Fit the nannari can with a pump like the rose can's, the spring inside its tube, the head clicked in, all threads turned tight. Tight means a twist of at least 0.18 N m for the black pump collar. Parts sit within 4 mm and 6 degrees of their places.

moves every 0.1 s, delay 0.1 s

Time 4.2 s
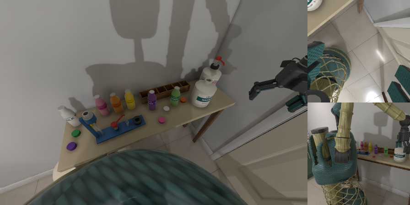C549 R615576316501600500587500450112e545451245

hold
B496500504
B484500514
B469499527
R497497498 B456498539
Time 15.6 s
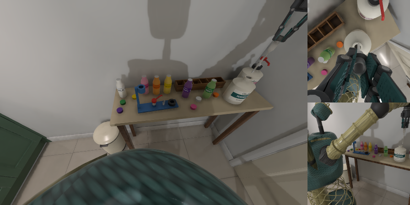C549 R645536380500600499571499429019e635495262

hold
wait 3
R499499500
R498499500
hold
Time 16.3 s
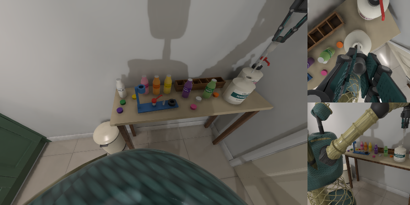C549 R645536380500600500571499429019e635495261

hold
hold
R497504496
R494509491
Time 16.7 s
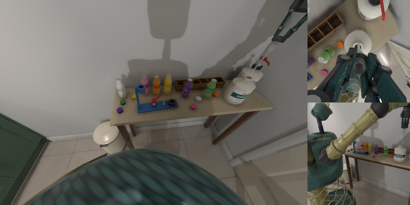C549 R645536380500600500571499429019e635495261

R493516489
R493523491e512506489
R496534496500500501500
R499542499
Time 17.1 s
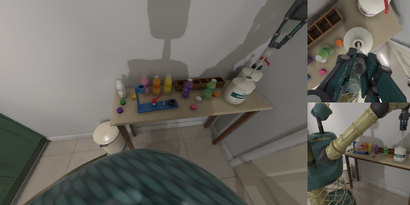C549 R642545376501600500571500429019e640496256

R500544500
R499542500e511514500
R499535500e510514500
R500528500e507510500
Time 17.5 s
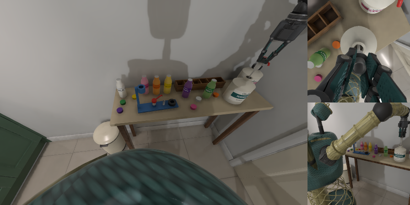C549 R642563376500600500571500429019e644502256

R500522500e505507501
R499518499e504505501
R499517499e504505501
R500518500e504506501
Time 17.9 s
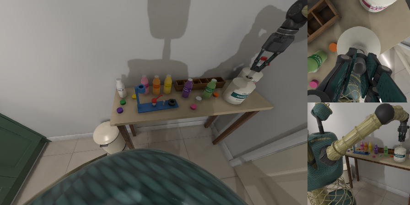C549 R642572376500600500571500429019e646504256

R500518500e504507502
R500518500
R500515500
R499510500
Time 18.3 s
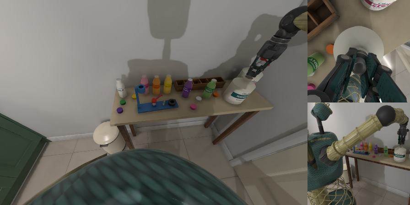C549 R642581376500600500571500429019e647507257

R499505501
hold
hold
R500501500500500500514
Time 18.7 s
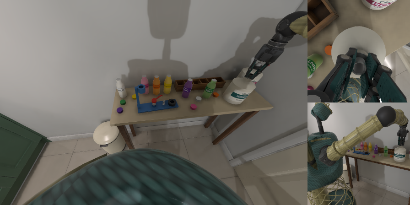C549 R642583376500600500571500429019e647507257

hold
hold
hold
hold
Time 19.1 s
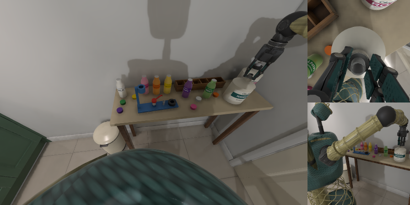C549 R642583376500600500571500429033e647507257

hold
R499492500
R499483500
R497470500500499500500e496492497
R491464499500497500500e494490497
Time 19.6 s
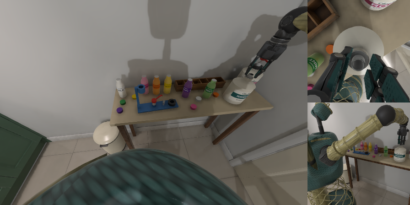C549 R642578376500600500571500429033e647506257

R473469497500490500500e492487497
R453479494500483500500e491487498
R440489492500479500497e492489499
R437497492500478500500e492492503
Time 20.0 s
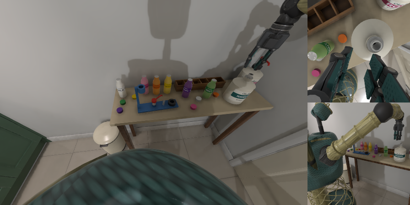C549 R624566374500600500585500447031e643499255

R436500492500477501500e491493506
R435500491499476501500e490494508
R434500491500477501500e489495511
R435500492500477501500e488495513
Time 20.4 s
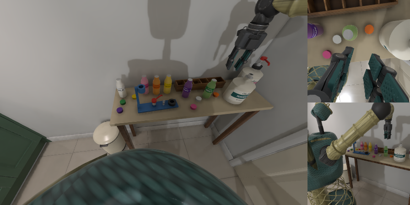C549 R596566370501600500598500479030e638496258

R435501492500477501500e486495516
R435500491500477501497e485496518
R435500491500476501500e483497520
R435500492500476501500e480497522
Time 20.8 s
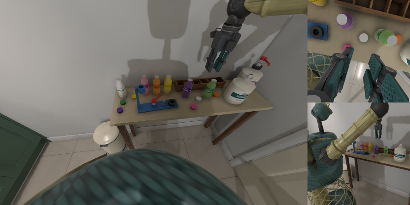C549 R569566367500600501599499514027e632494266

R435501492499477501500e478498524
R435500492500477501500e477499525
R435502491500477501500e475500526
R437506491500478501500e474502527
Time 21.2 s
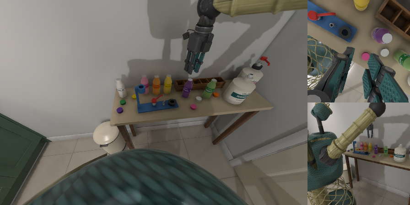C549 R541566364500600500588500547027e621493276

R442516493500479500497e475506529
R450527494500482500497e478510529
R463539495500487501500e484514527
R477549497500492501500e491518523
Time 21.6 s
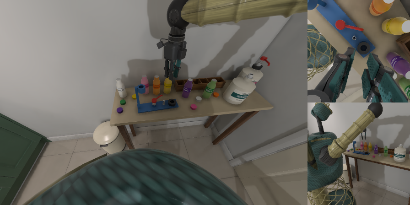C549 R519577361501600500573499568024e612496288

R490553499500496501500e497520520
R497553500e500520517
R500547500e501518514
R501541499e500516512
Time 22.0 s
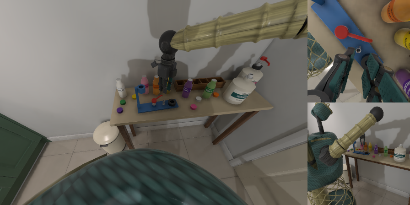C549 R516600361500600500570500571024e610504296

R500530499e500512509
R500519500
R500509500
hold
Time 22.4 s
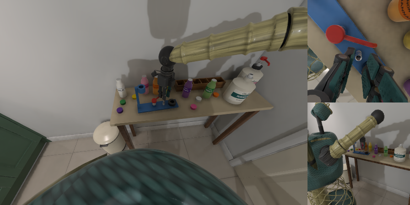C549 R516609361500600500570500571024e610508299

hold
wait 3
R501500500
hold
hold
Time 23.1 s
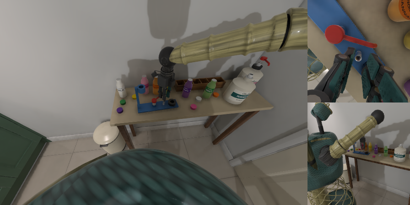C549 R517609361500600500570500571024e610508299

hold
R500506499
R501513498
R501519498
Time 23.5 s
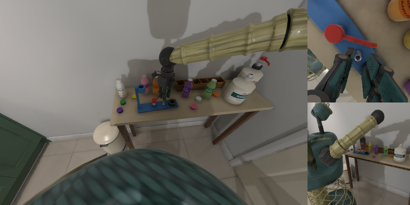C549 R517611361500600500570500571024e610509300

R500520499e500510507
R500518499
R500514500
R500507500
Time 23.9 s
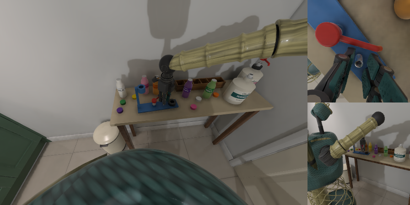C549 R517619360500600500571500571024e610512302

R499502500
hold
R500500499500500500484
hold
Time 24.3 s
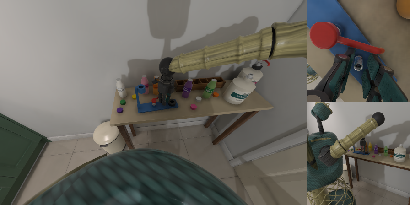C549 R517620360500600500570500571022e609512303

hold
hold
hold
R500500500500500500497
hold
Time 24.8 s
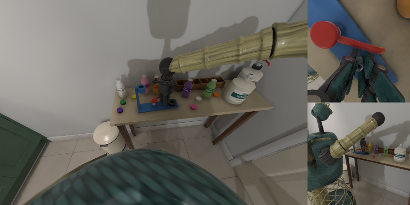C549 R517620360500600500570500571010e610512302

hold
R499492500
R499483500
R500473500e503491492
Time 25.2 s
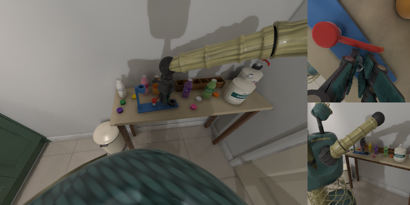C549 R517617360500600500571500571010e609510301

R500466500e504489490
R501458501e503484486
R500450501e502481484
R499447500e501481484
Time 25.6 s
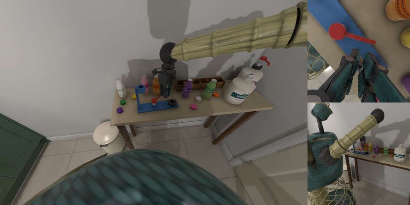C549 R517599360500600500571500571010e611504295

R500447500e501481484
R502448501e501482484
R505448501e502483484
R513448502e506485482
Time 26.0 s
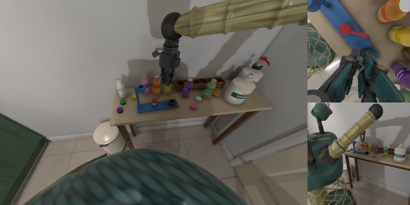C549 R518576360500600500571500571010e612496288

R523451503e511489480
R536459505e518494478
R546468507e524499478
R555480508e528505479
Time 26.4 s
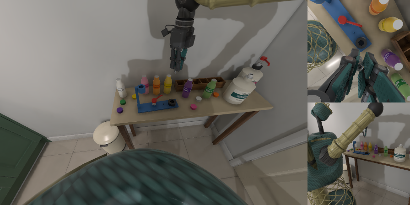C549 R533558362500600500571500571010e619493279

R560490509e530509480
R562497509e530512481
R563500509e529513481
R563501509e527515482
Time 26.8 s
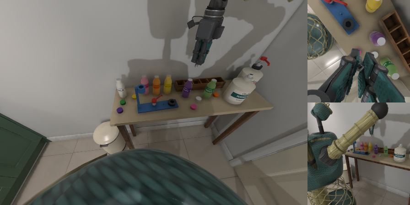C549 R559555365499600500571500571010e632498270

R563500509e525514483
R563500509e523513484
R563500509e521513485
R562501509e519514486
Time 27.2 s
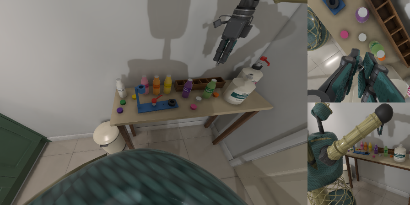C549 R587555369499600500571501571010e643505263

R562501509e516513488
R563500509e514512489
R563500509e513512491
R561501509e511512494
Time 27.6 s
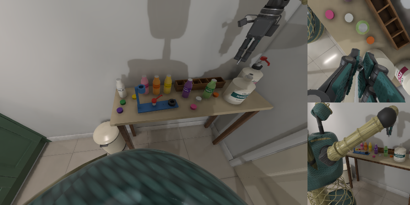C549 R614555372500600500571501571010e649510258

R558501509e508511496
R550500508e506509499
R540499507
R528499505
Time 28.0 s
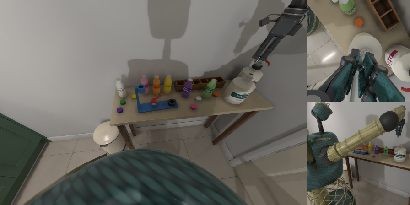C549 R637555375499600499571501571010e652515257

R518500503
R508500502
R502500501
hold
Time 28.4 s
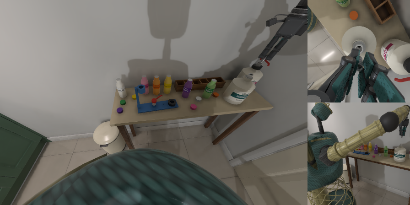C549 R642556376500600500571500571010e652515258

hold
hold
hold
R498499500
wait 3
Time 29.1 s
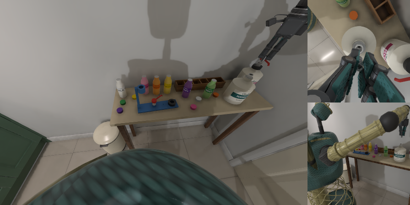C549 R642555376500600500571500571010e652515258

R499506500
R499514500
R500522500
R501526500e508514498
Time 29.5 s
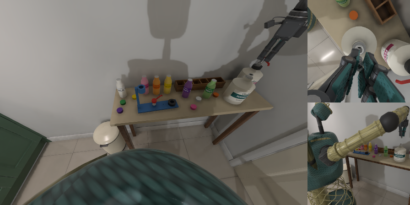C549 R641559376500600500571500571010e653516257

R500528499
R500527500
R499520500
R499515500
